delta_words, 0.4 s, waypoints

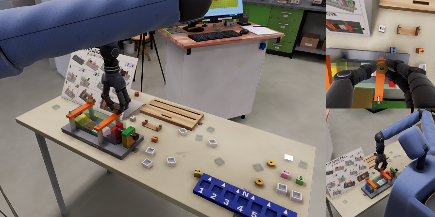R -200 589 937, 1 100 -2, 86 -2 -50, 18, tips 0 -20 176, 15 20 177, -15 21 177. Base. Camera 727, 1 53 85, 100 -2 0

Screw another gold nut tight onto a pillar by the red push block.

R right 2 down 2 away 2 cw 45 close 14t500511496i500492498m500489496 B500500501
